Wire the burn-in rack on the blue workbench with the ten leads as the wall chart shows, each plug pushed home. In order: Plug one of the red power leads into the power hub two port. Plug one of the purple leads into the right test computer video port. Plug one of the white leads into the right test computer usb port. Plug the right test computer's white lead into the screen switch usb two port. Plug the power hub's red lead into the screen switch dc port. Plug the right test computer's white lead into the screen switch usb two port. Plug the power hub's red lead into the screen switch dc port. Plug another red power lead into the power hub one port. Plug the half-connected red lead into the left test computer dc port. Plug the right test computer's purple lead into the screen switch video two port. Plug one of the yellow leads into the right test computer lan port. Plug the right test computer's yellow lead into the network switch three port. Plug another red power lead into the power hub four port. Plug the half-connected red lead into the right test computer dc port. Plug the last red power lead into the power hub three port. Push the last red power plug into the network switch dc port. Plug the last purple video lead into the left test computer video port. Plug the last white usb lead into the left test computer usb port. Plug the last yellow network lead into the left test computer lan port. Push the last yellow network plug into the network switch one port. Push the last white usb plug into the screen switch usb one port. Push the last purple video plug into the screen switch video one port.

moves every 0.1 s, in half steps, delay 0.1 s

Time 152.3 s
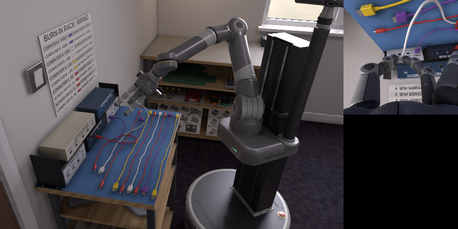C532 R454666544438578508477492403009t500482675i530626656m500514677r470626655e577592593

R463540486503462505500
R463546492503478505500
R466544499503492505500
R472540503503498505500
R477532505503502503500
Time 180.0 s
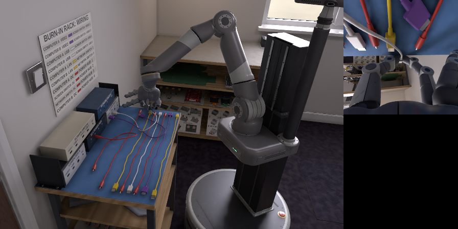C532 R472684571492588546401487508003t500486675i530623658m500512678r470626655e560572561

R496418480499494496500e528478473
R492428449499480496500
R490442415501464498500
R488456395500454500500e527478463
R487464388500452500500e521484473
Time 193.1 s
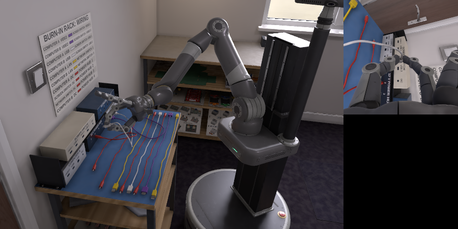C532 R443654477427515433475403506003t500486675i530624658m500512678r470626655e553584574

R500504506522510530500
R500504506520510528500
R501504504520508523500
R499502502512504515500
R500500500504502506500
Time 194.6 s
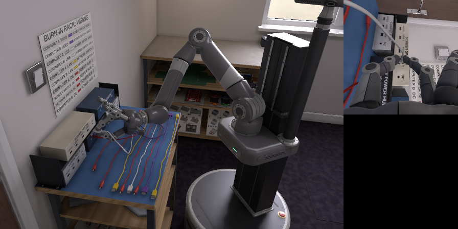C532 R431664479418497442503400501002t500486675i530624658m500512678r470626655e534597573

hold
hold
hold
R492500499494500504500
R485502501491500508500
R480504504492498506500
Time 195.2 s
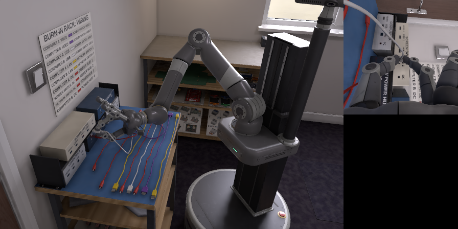C532 R430664479418493443505400504002t500486675i530624658m500512678r470626655e531601575

R480500502494498504500
R480500502497500503500
R482500503
R484500503
R480498504
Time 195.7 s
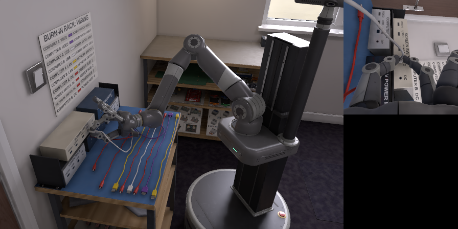C532 R426664479419490442508401507002t500486675i530624658m500512678r470626655e529606576

R475498506
R473500506
R480498504
hold
hold
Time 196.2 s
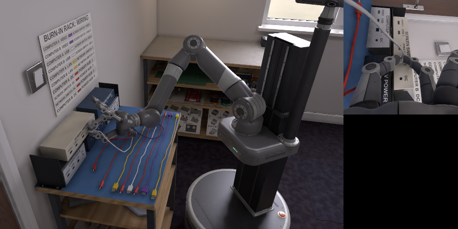C532 R424664480419490442508401507002t500487674i530624658m500512678r470626655e528606576

R489498503
R496498501
R500498500
R504498499
R504500499
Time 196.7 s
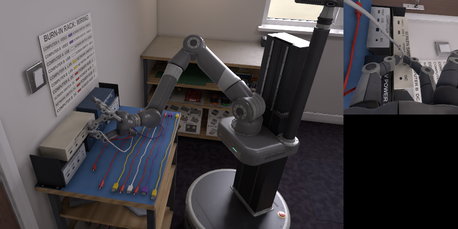C532 R424664480419490442508401507002t500487674i530624658m500512678r470626655e528606576

R504500499
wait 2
Rt500518492i500501499m500470484
Rt500501500i500501500m500499500
Rt500499500m500501500
Rt500498500m500502500
Rt500497499m500502499
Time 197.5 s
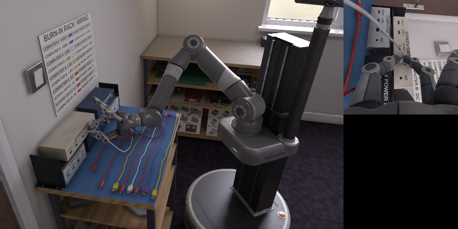C532 R425665480419490442508401507008t500484675i530624658m500515679r470626655e528606576

Rt500492500m500508499
Rt500485500m500512499r500499501
Rt500489501m500510500
hold
Rt500498500r500499501
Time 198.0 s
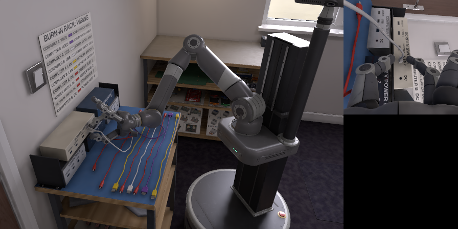C532 R425664480419490442508401507032t500472676i530624658m500526678r470626656e528606576

R506500506
R520500517
R534498526i500501499
R545498530
R553496532503498499500t500500501
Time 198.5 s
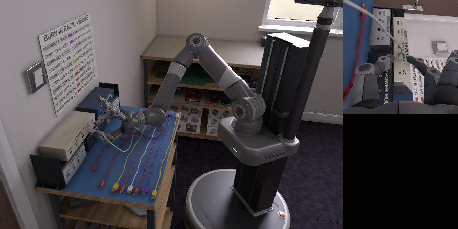C532 R432664485419490443508401507032t500471675i530624658m500527678r470625657e534603579

R557488532505498497500
R553472526508500496500i500502498e565442501
R544458514515498492500e579420478
R533450509520496490500e587404455
R526456504518498491500
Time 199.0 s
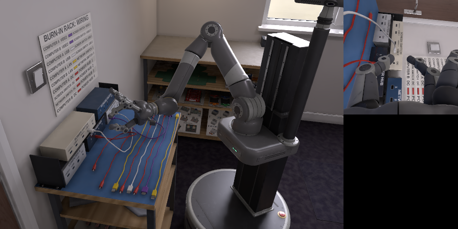C532 R445656491419501441502400496033t500471676i530623659m500527678r470625657e554585576

R518468504513498494500
R508484501506498496500
R502494501503500499500
hold
hold
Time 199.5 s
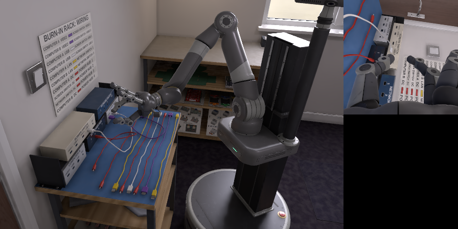C532 R447652491420508441498401489033t500471676i530623659m500527678r470625657e562576569

R496500499500506494500
R489502496502514488500
R485500493506518483500
R482500496508522477500
R481500494510522476500
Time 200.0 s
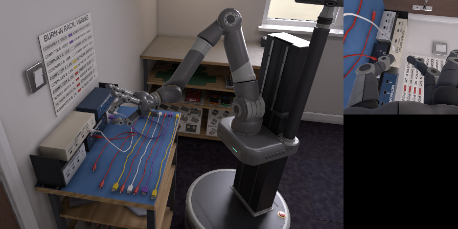C532 R444652491415520452484402487033t500471676i530623659m500527678r470625657e565568556

R482500492513518475500
R483498494516514476500
R485496493522508478500
R488498492524504478500
R492498493524504478500
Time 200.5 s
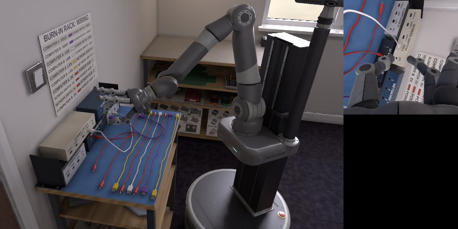C532 R439653489418546466461411474033t500471676i530623659m500527678r470625657e571561536

R496496494524502478500
R498494493524500478500
R502494494520500477500
R505496491518500477500
R509494492517498474500
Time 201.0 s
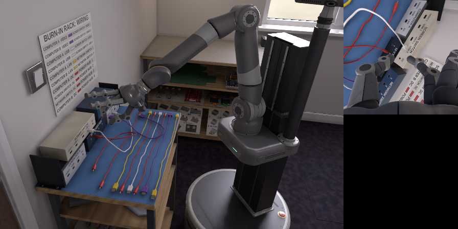C532 R440652487429567478445428458033t500471676i530623659m500527678r470625657e571560530

R513494492513496473500
R515494492513494473500
R518494489515488475500
R520494490518484477500
R523492493522480478500
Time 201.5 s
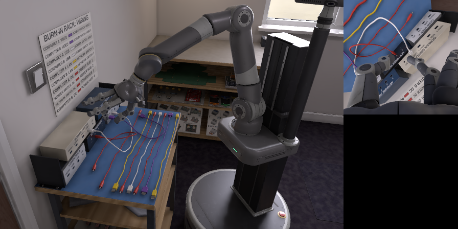C532 R445651485449585485435451443033t500471676i530623659m500527678r470625657e565562535

R525492489527474482500
R527494488531470483500
R529494489538466487500
R529494489541462490500
R532494487542460493500
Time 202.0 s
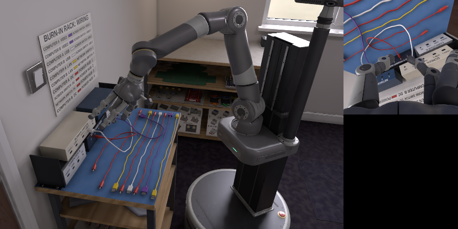C532 R453649482464593500452482414033t500471676i530623659m500527678r470625657e560563532

R527496490541464497500
R515496492525480500500
R505498497508494501500
hold
hold
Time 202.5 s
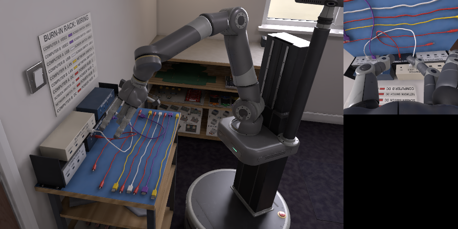C532 R456648481464593512467500406033t500471676i530623659m500527678r470625657e560563528

R501500498
Rt500491503m500509503
Rt500470507m500529506
Rt500450503m500549503
Rt500447497m500552497
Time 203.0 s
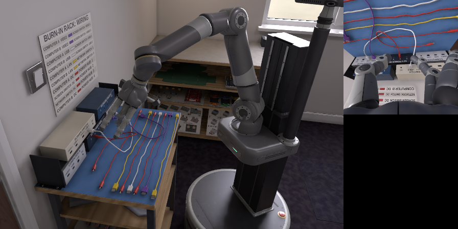C532 R457648481464593512467500406085t500446683i530623659m500555684r470625657e560563528

Rm500536494
Rt500479494
hold
Rt500495498
Rt500501499i500502498m500497500
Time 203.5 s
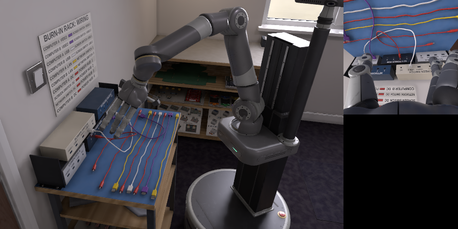C532 R457648481464593512467500406153t500409676i530623659m500590678r470625657e560563528

R497502497501496498500t500510499m500488499
R494502492499492497500t500511499
R491504489496492499500t500510499m500490499
R492504487494490498500t500508500m500489500e482510517
R490504484495486496500t500507500m500487500
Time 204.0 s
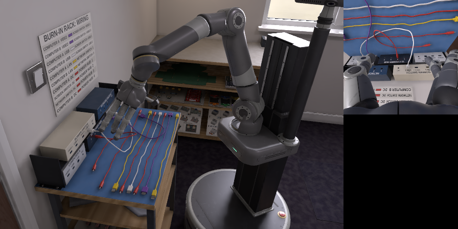C532 R455649478465593508473498404129t500422676i530622660m500574678r470625657e557564531

R486504485495484496500t500507500m500488500
R485506480495484496500t500507499m500488500
R484508478494482494500t500507499m500488500
R483510475493480496500t500507499m500488500
R483510475494478498500t500508500m500488500
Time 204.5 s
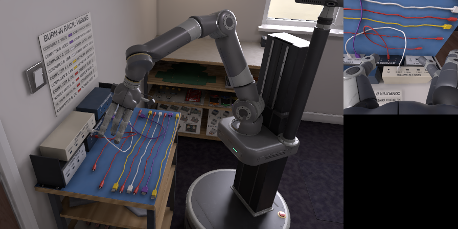C532 R451651473469595497490494401099t500432676i530622660m500555678r470625657e548568535

R484512473494478500500t500509500m500488494
R481514475494478500500t500510500m500488489
R481518475493480502500t500510500m500487483
R483520475494480506500t500510500m500489488
R485520476492482510500t500510499m500489493
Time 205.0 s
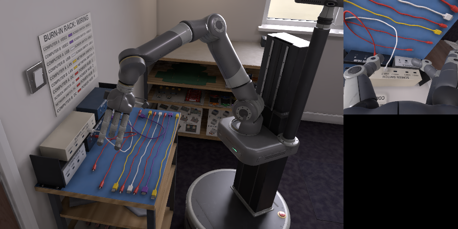C532 R446656465469594486511489401066t500445676i530622660m500534662r470625657e540574539

R486522479492482510500t500512492m500490498
R486524479492482512500t500512487m500487499
R485524480492484512500t500512484m500490500
R487524481492484512500t500511488m500495500
R486526479490484511500t500509494m500497500
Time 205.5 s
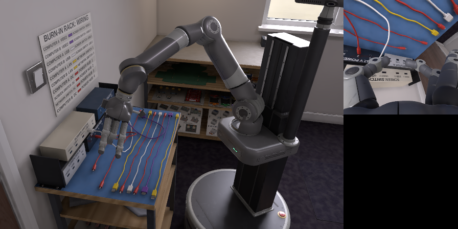C532 R442662459463589474528484405032t500464659i530622660m500519660r470625657e537577543

R487526481491486510500t500507498e479524525
R485524487493488508500t500505500
R486524491496492507500t500505501
R489524496497496503500t500507501
R490522499
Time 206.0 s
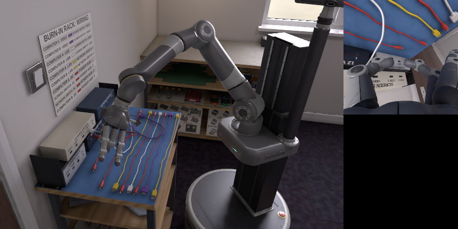C532 R438669455460585466538481409021t500473658i530622660m500518660r470625657e531583547

R489520503t500506500
R493518502t500501500
R494514500t500502498i500502498m500495498r500499501
R496510501t500503500i500503497m500500501r500499500
R496508501t500503498i500502498m500496498r500499501
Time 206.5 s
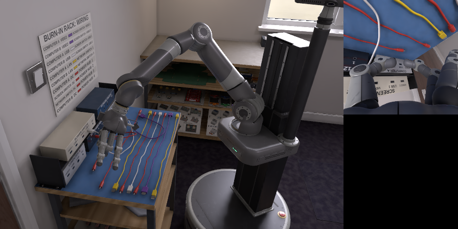C532 R436673456460585466538481409014t500479657i530621660m500516660r470623659e529585547

Rt500502501i500505496m500502501r500501498
Rr500504496
Rt500501501i500503497
Rr500503497
Rt500501500
hold
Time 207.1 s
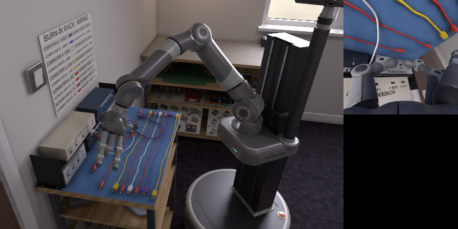C532 R436674456460585466538481409013t500481658i530625657m500517660r470620661e529585547

Rr500503497
hold
R497504501r500503497
R485516506r500503497
R473530510r500503497
R464540513r500503497
R464542513r500503497
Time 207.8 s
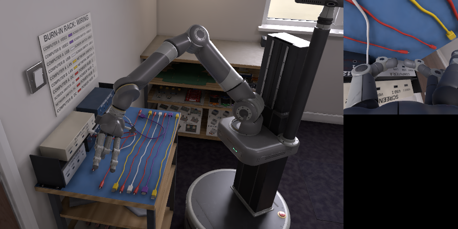C532 R431679457460585466538482409013t500481658i530625657m500517660r470618663e525589547

R472544510r500503497
R484540505t500499500
R499528504501492498500
R508512503503486497500
R509506503506484496500r500506495
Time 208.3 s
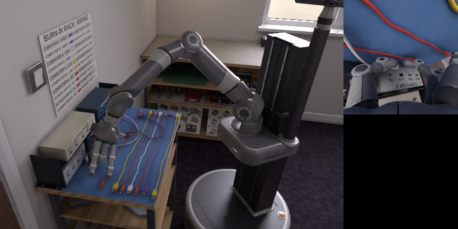C532 R428688459463586465542482411013t500481657i530625657m500517660r470615665e520595548

R510506501506484494500
R512506502506484494500
R514506503506482494500t500498501r500505496
R515506501506482494500m500501500r500505496e487522508
R512506502506484494500r500505496e487520506
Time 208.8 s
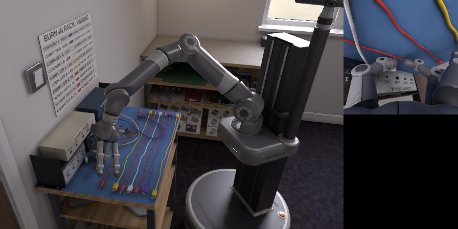C532 R431688460474590465557485419014t500481657i530625657m500517660r470621660e517599550

R512506502506484494500t500498502r500504496e489514501
R513506500507484492500e489510494
R515506501507484492500
R515508501506484494500
R515508501506484494500
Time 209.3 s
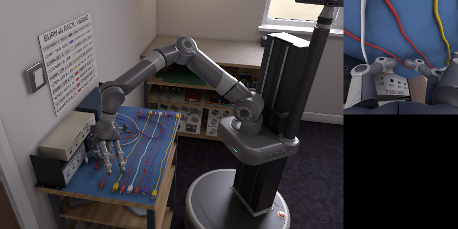C532 R433688460483593467568487428015t500480657i530625657m500518660r470624657e515601549

R515508501506484494500t500499502
R515508501508484494500
R515508501508484494500
R515510499506484496500
R515510499506486496500
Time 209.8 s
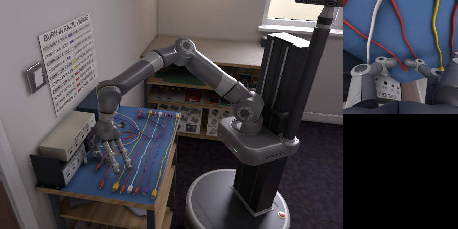C532 R436688460490595472578490439016t500479658i530625657m500518660r470624657e513602546

Rt500500501
R507510498501498496500t500501501
hold
hold
Rt500504501m500496500
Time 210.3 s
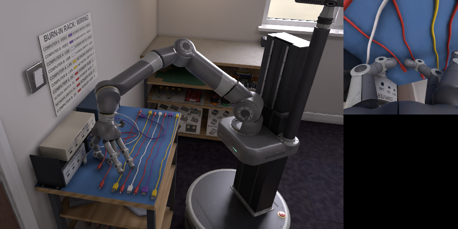C532 R437688461492596474581491442016t500479658i530625657m500518660r470624657e513602545

Rt500505500m500495500
Rm500495500
R505508497t500504500m500495500
Rm500495500
Rt500503500m500495500
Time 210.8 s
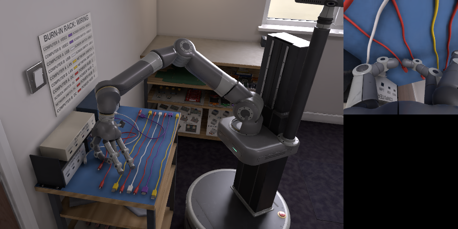C532 R437688461492596474580490441004t500483657i530625657m500511660r470624657e513602545

Rt500504501m500495500
Rm500495500
Rt500504501m500495500
Rt500504500m500495499
Rt500505500
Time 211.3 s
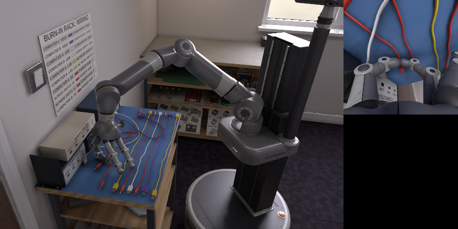C532 R437688461492596474580490441000t500486658i530625657m500506661r470624657e513602545

Rt500501499m500497498
Rt500502498i500497502m500494496r500498502
Rt500504497i500493506m500491494r500493506
Rt500505497i500493506m500490494r500493506
Ri500492506r500492506
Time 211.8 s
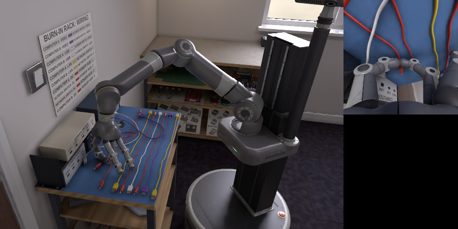C532 R437688461493596473580490441000t500486657i530618662m500506660r470618662e513602545

Rt500505498i500492506r500492506
Ri500492506m500491495r500492506
Ri500492505r500492505
Ri500492505r500492505
Ri500492505r500492505
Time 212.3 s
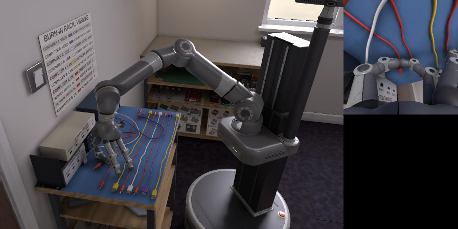C532 R437688460493596473580489441000t500486657i530615664m500505661r470607670e513602545

Ri500492505r500492505
R502506501r500492504
R507488498i500492505r500495502
R515466499i500492505r500496501
R522444499t500505498i500492505m500492495r500497501
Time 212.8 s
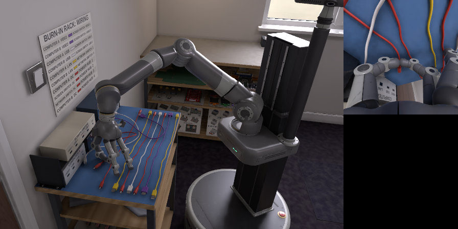C532 R439685460493596473580489441000t500486658i530608669m500506661r470597675e514600545

R525430496t500503499i500493504m500494497
R527426494m500495497r500504499e529466501
R527428494i500498502r500506497e525470500
R523438474503490497500t500504498m500493496
R520452447509478492500i500498501m500492495r500501499
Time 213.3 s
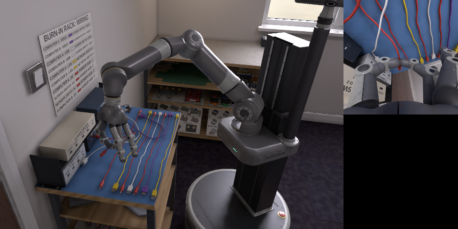C532 R446666457494596474582490444000t500486658i530603673m500506661r470600673e521591544

R511478430514470490500t500505498i500496502r500497501e456526418
R503496421516464489500i500495502m500491494r500496502e439552404
R499508420516464489500t500505497i500495502r500496502e447552387
R501510420518466491500r500497502e466542373
R502512425517468493500e481538372
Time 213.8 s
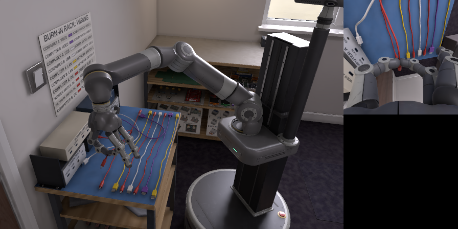C532 R448664437510599488595487471000t500486658i530596675m500506661r470596675e509601517

R501532435514474496500r500498501e486538390
R501552448511480497500i500499501e489542420
R499562464
R497566478t500504498m500492495
R497564484
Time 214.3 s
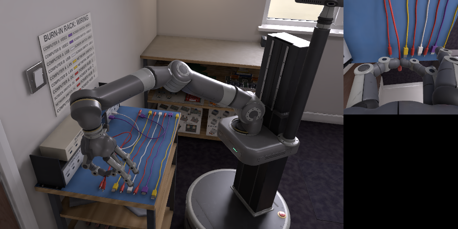C532 R448677425514599498598486484000t500486658i530595676m500506661r470595676e506612498

R496558480
R496540473t500505497m500491494
R496522475t500505498m500492495
R499508485t500503498i500502499m500494496r500502499
R499504496t500503499i500505497m500495497r500506497
